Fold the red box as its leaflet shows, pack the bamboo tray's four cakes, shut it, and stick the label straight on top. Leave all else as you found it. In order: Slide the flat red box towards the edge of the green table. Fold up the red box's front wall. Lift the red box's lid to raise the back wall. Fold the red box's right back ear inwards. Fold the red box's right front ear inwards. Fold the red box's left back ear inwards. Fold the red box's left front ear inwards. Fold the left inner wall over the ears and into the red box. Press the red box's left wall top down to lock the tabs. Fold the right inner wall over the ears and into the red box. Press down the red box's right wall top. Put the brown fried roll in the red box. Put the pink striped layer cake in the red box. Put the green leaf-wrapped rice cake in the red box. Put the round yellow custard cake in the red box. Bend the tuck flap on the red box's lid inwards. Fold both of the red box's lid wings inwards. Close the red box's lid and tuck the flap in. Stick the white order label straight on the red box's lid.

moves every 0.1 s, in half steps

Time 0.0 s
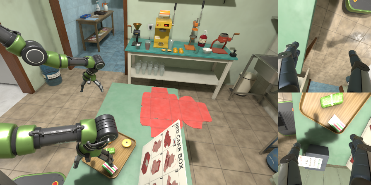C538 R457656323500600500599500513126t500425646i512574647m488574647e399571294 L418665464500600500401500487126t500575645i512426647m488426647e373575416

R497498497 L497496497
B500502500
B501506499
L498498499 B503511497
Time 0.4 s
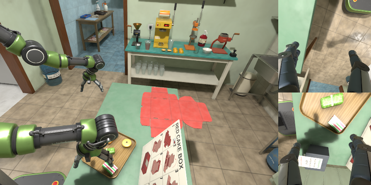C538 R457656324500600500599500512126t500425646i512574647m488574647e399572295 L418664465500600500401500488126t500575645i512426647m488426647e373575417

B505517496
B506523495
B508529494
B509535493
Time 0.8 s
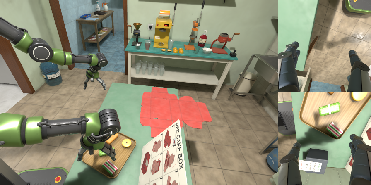C538 R459656332500600500599500511126t500425646i512574647m488574647e400571303 L422665473500600500401500489126t500575645i512426647m488426647e376575425

B511540492
R497498501 B511544491
B513548490
B514552489
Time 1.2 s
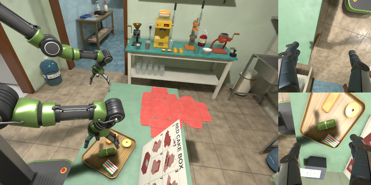C538 R462656348500600500600500508126t500425646i512574647m488574647e402571319 L429665490500600500400500492126t500575645i512426647m488426647e381575442

B515556488
B515559488
B516562488
B517564487
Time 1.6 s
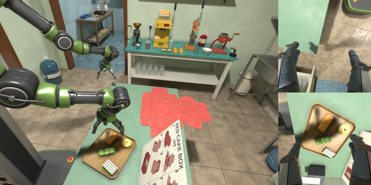C538 R466656368500600500600500505126t500425646i512574647m488574647e405571341 L438665511500600500400500495126t500575645i512426647m488426647e388575465

B518566486
B518567486
B518568486
B518568486
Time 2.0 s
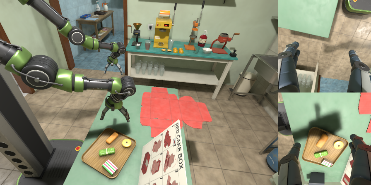C538 R472656391500600500600500501126t500425646i512574647m488574647e410571366 L450665535500600500400500500126t500575645i512426647m488426647e398575490

B518567486
B518566486
B517565486
B517563487
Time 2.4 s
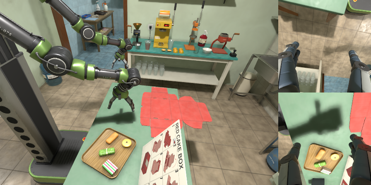C538 R478656412500600500600500496126t500425646i512574647m488574647e416571390 L462665557500600500400500504126t500575645i512426647m488426647e409575515

B516560487
B516557488
B515554489
B513551490
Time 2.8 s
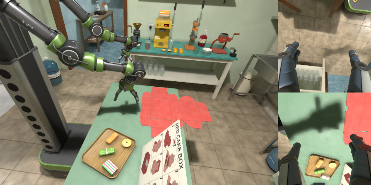C538 R485656431500600500600500493126t500425646i512574647m488574647e422571411 L474665576500600500400500507126t500575645i512426647m488426647e419575536

B512547490
B511542491
B510536492
B508531494
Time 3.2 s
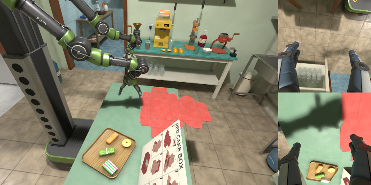C538 R490656444500600500600500491126t500425646i512574647m488574647e426572426 L482665590500600500400500509126t500575645i512426647m488426647e427575551

B506526495
B505521496
B504515496
B503509498
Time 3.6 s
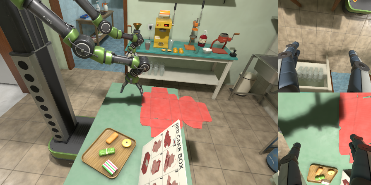C538 R492656450500600500599500489126t500425646i512574647m488574647e429572434 L486665596500600500401500511126t500575645i512426647m488426647e431575559

hold
hold
hold
hold
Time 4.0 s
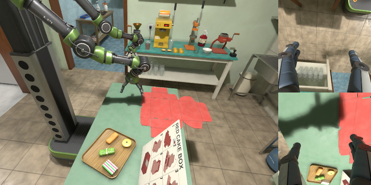C538 R492656450500600500599500489126t500425646i512574647m488574647e429572435 L486665595500600500401500511126t500575645i512426647m488426647e432575560

hold
hold
R528488483498502488500t500505500i500495500m500495500 L535488471498504488500t500495500i500505500m500505500
R556480467499502476500 L571476442499508476500
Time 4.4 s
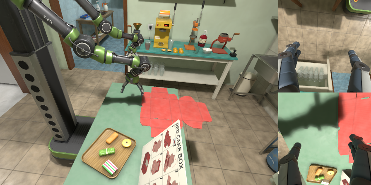C538 R494655449502600499599498489126t500428646i512571647m488571647e429571435 L489664595502600499401502511126t500572646i512429647m488429647e432575560

R583468449498502467500i500496500m500496500 L599460413498508467500t500495500i500505500m500505500
R592464442498502462500t500507502i500495501m500495501 L609448399497506464500t500492502i500505501m500505501
R595456441497502460500t500501500i500501500m500501500 L608438392497504464500t500499500i500501500m500501500
R593452440497502460500t500508502i500494502m500494502 L604434391495502464500
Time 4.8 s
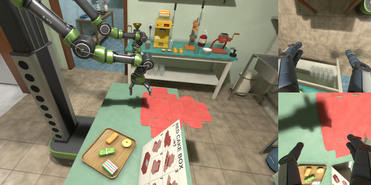C538 R509650441521598498597479488118t500433647i512568647m488568647e430571432 L506657580520598498403520515117t500567646i512433647m488433647e432577553

R590446441497502460500t500497499i500502499m500502499 L600428389494502465500
R587442440496500462500t500503501i500497501m500497501 L598424389496500466500
R583438438495500464500t500496499i500503499m500503499 L595418387496500468500
R582434436495498464500t500497499 L591416386497498471500
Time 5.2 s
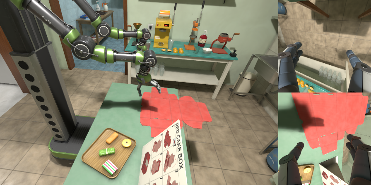C538 R523642432540592496591460489116t500433647i512567648m488567648e431570428 L522646563537593497408537514119t500569646i512432647m488432647e432578546

R580430435495498464500i500502499m500502499 L589414385496498473500
R577428436497498464500 L589414385496496473500
R577426436497498464500 L588414387495496470500
R575426435497498464500 L588414387496496466500
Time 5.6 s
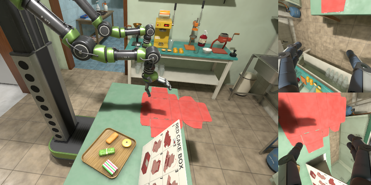C538 R536631422556583496582444490120t500431646i512568647m488568647e432569425 L536633546550587496414550512119t500569646i512432647m488432647e436576540

R575426435495498464500 L586416386495498464500
R573426436496498462500 L588416387496498462500
R573426436496498462500 L586420388495498459500
R571426436496498462500 L588420389495496459500
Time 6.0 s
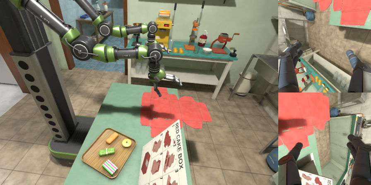C538 R548620413571570495570429492120t500431646i512568647m488568647e434568421 L550620529566575495426566509119t500569646i512432647m488432647e439573534

R571424436496498462500 L588420389494496457500
R571424436496498462500 L588422389494498457500
R571424436496498462500 L588422389494498455500
R571424436496498462500 L586422388494498455500
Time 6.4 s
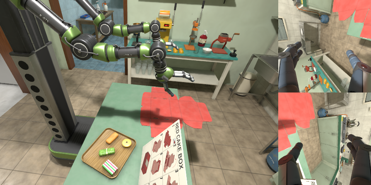C538 R560608403583555495555416495120t500431646i512568647m488568647e436565417 L565608512581558495442581506119t500569646i512432647m488432647e443570527

R570422438494498461500 L585422390493498454500
R565426440495500464500 L579426394492498456500
R548444457496500473500 L557442422494500467500
hold
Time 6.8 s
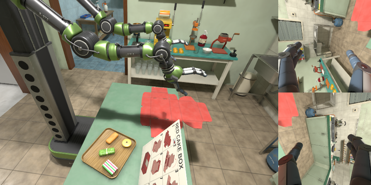C538 R570598394592539494539408497120t500431646i512568647m488568647e440560413 L577598497592540494460592503119t500569646i512432647m488432647e447564520

hold
hold
R497494503
hold
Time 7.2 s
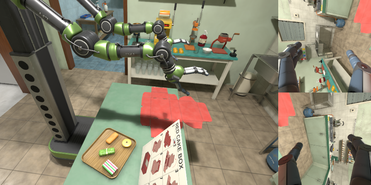C538 R571597394592538494537407497120t500431646i512568647m488568647e440560412 L578597496592538493462593502119t500569646i512432647m488432647e448563519

hold
hold
R496498500
R493496501 L495496502
L495496502
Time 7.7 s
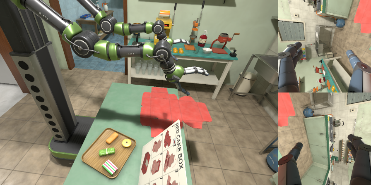C538 R571597394592538494537407497120t500431646i512568647m488568647e440560412 L578597495592538493462593503119t500569646i512432647m488432647e448563519

hold
hold
hold
hold
R497502501 L497502501
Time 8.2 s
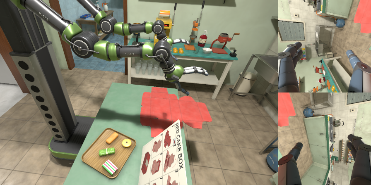C538 R571596394592538494538407497120t500431646i512568647m488568647e440560412 L578597496592538493462593503119t500569646i512432647m488432647e448563519

R497510501e506506500 L497512501e505508498
R497522501e506518500 L497524501e505520498
R496536500e506534500 L496536500e505536498
R497548501e506542500 L497548501e505544498
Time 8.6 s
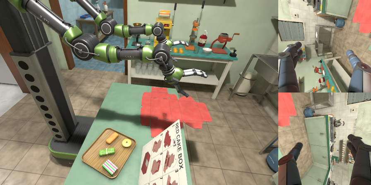C538 R571600394592538494538407497120t500431646i512568647m488568647e440563412 L578600496592538493462593503119t500569646i512432647m488432647e448566519

R497560501e506548500 L497558501e505550498
R497570501e506552500 L497570501e504554500
R497566501e506554500 L497568501e504556500
R496566500e504556500 L497566501e505556498
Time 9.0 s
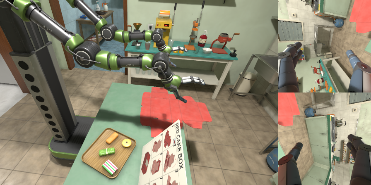C538 R571611394592538494538407497120t500431646i512568647m488568647e440572412 L578611496592538493462593503119t500569646i512432647m488432647e448575519

R496560500e504556500 L497562501e505556498
R496560500e504554500 L497560501e505556498
R497560501e506554500 L497560501e505556498
R497560501e506554500 L497560501e504556500
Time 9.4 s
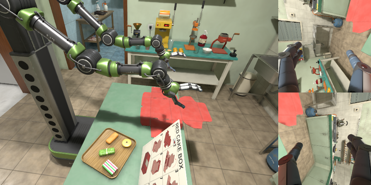C538 R571621394592538494537407497120t500431646i512568647m488568647e440581412 L578621495592538493462593503119t500569646i512432647m488432647e448585519

R497560501e506554500 L497560501e504556500
R497560503e506554500 L497560501e504556500
R497558503e504554500 L496558500e504556500
R497558503e504554500 L496558500e504556500
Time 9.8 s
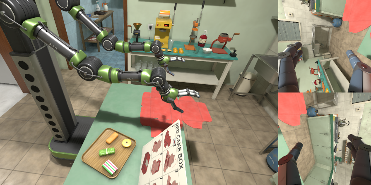C538 R571630394592538494537407497120t500431646i512568647m488568647e440591412 L578630495592538493462593503119t500569646i512432647m488432647e448594519

R497558501e504554500 L496558500e504556500
R496558500e504554500 L497560501e505556498
R497558501e504554500 L497558501e504554500
R497556501e504554500 L497558501e504554500
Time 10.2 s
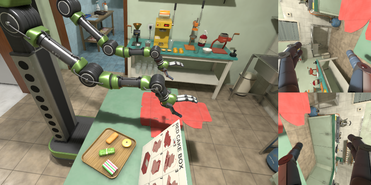C538 R571639394592538494537407497120t500431646i512568647m488568647e440600412 L578640495592538493462593503119t500569646i512432647m488432647e448603519

R497558501e506554500 L497556501e504554500
R497558501e504554500 L497558501e504556500
R497558501e504554500 L497558501e504556500
R497558501e504554500 L497558501e504556500
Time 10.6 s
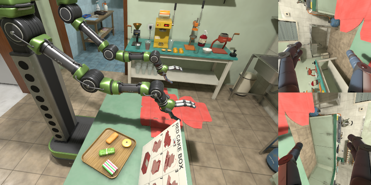C538 R571649394592538494537407497120t500431646i512568647m488568647e440609412 L577649495592538493462593503119t500569646i512432647m488432647e448613519

R497556501e504554500 L497556501e504556500
R496552500e504554500 L497552501e504556500
R496542500e504552500 L497544501e504552500
R496532500e504538500 L497532501e505538498
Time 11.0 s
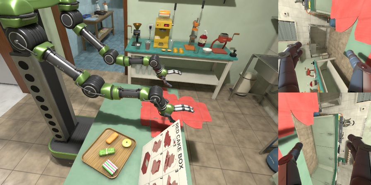C538 R570657394592538494538407497120t500431646i512568647m488568647e440619412 L577657495592538493462593503119t500569646i512432647m488432647e448622519

R497518501
hold
hold
hold
R500530500 L502530501501500498500
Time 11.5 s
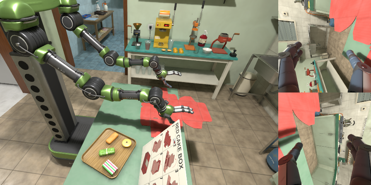C538 R570658394592538494537407497120t500431646i512568647m488568647e440622412 L577658495592538493462593503119t500569646i512432647m488432647e448625519

R501556498498500499500 L506558500
R501574498 L506576500
R500570500 L503572499
R497552501 L497554501
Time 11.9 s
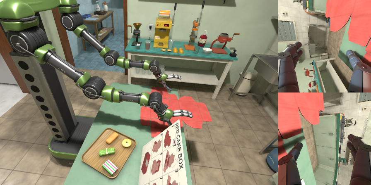C538 R571667393593537493537407498120t500431646i512568647m488568647e441621412 L579668495593537493463593503119t500569646i512432647m488432647e449624518

R495534502 L494534500
R485516511 L486516492
R477508521 L475508486
R478506522t500498499 L476506484t500503499
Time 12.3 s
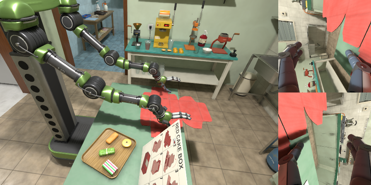C538 R570671394593537493537407498117t500434647i512568647m488568647e440621413 L578671494593537493463593503117t500566647i512432647m488432647e448624518

Rt500496498
Rt500495498 Lt500506498
Rt500493498
Rt500493498 Lt500507498
Lt500508497
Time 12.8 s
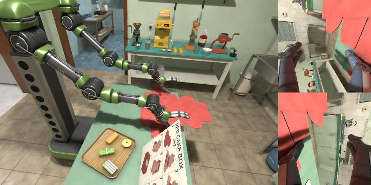C538 R569671396593537493537407498117t500434646i512568647m488568647e438624414 L576671493593537494463593503116t500565647i512432647m488432647e447626518

Rt500492497 Lt500509497 B499500500
Lt500509497 B492502500
Rt500491497 Lt500510497 B479507499
Lt500511496 B463512498
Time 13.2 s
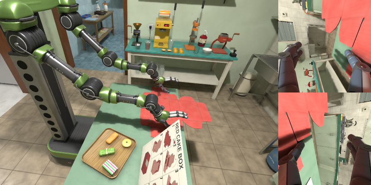C538 R565672397593537493537407498115t500436647i512568647m488568647e435624415 L572672494593537493464593503115t500564647i512432647m488432647e444626519

Rt500488496 Lt500513496 B451516497
Rt500486495 Lt500514495 B445518498
Rt500487495 Lt500513495 B445518498
Lt500511496 B450516498
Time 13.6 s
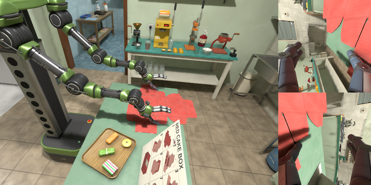C538 R541670407593536493536407498122t500429645i512568647m488568647e414624424 L549670503593536493464593503121t500570645i512432647m488432647e423626528

Lt500509496 B461513498
B475508498
Rt500493498
Lt500508497
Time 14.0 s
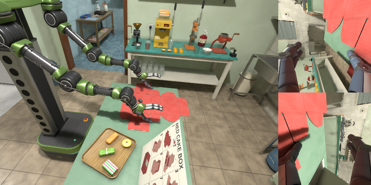C538 R532670410593536492536407498122t500429645i512568647m488568647e403623428 L540670506593536492464593503121t500570645i512432647m488432647e413625532

Rt500493498
Rt500494498
hold
hold
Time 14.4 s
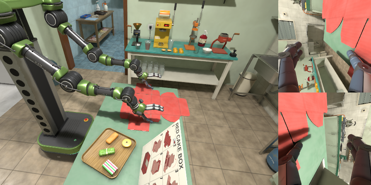C538 R533671409592538492538407497120t500431645i512568647m488568647e403623428 L541671506592537492463593504120t500570645i512432647m488432647e413625532

R472504506501500503500 L471504501499500502500
R444508512500502504500 L444508506500502504500t500508498
R415510518501502507500 L416510510499502508500
R397508521501502509500 L402508515501502509500
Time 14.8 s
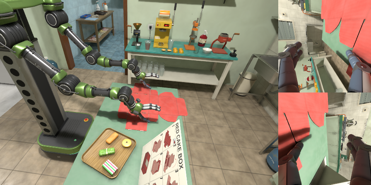C538 R526671411592539492539408497118t500433646i512568647m488568647e398630429 L534671507592539492461592504118t500567646i512432647m488432647e408631533

R387508524502502512500 L391508519500502511500
R383508524502502512500 L389508520501502513500t500511496
R380508525501502513500 L383510522501500513500
R376510526501502513500t500490496 L381510523501500513500
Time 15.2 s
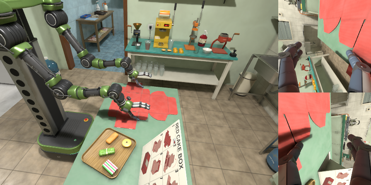C538 R509671414589544491544410496119t500432646i512568647m488568647e384641432 L518671509589544491456590504119t500568646i512432647m488432647e395641536

R371510526503502514500 L376510526501500513500
R369510525503502514500t500489496 L374510525502502516500t500511495
R371508526503502514500 L376510526502502516500
R374508525501502513500 L380510525502502516500
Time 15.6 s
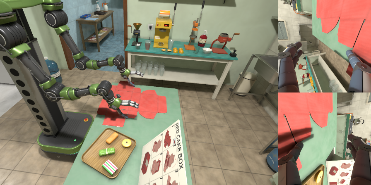C538 R490672418586550491550413495119t500432646i512568647m488568647e370649435 L500672513586550491450586505119t500568646i512432647m488432647e382649540

R381510523501502513500t500488496 L387510524501502513500t500512495
R388510522501500513500 L394510522502502512500
R399510520501500513500t500488495 L404510520502502512500
R412510516502500512500 L415510518502500512500t500512495
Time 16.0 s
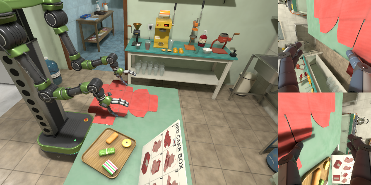C538 R474672421583555491555416494119t500432646i512568647m488568647e357653437 L485672516583555490445584506119t500568646i512432647m488432647e371653543

R437510512t500487495 L439510512
Rt500487495
L481508503t500513495
hold
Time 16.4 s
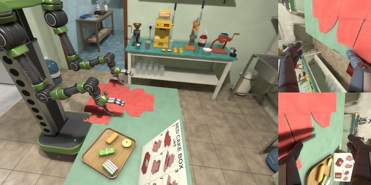C538 R469672422582556491556417494119t500432646i512568647m488568647e352654438 L480672517582557491443582506119t500568645i512432647m488432647e366654544

hold
hold
R502488490499502502500t500504499i500492500m500492500 L507488505t500498500i500508500m500508500
R507468481t500510500i500489500m500489500 L517468507500502500500t500495500i500510500m500510500
